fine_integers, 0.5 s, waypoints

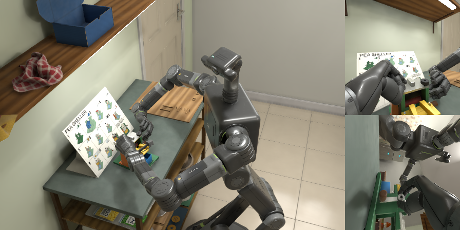R 367 -300 88, 47 84 -29, -72 55 42, 13, tips 14 32 124, 24 60 125, 6 60 125, -10 43 56, -22 41 51. L 436 -201 167, -14 -81 -57, -63 52 -58, 0, tips 21 -44 80, 18 -48 125, 6 -44 74, -10 -40 66, -22 -39 59. Base. Camera 406 1268 1382, -11 -80 -59, -99 16 -3
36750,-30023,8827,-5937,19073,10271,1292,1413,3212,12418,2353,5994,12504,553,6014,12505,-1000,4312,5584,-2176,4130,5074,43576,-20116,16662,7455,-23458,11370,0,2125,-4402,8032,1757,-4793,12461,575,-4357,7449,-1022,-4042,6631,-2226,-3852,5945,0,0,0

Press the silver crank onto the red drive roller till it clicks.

37465,-29254,8861,-5602,19106,10767,0,1917,7042,10515,2034,3868,11501,458,3885,11407,-1012,4338,5566,-2137,4130,5073,42890,-20958,15636,7452,-23464,11369,0,2123,-4415,8023,1699,-4854,12448,574,-4356,7438,-1011,-4025,6689,-2222,-3853,5935,-2,0,0
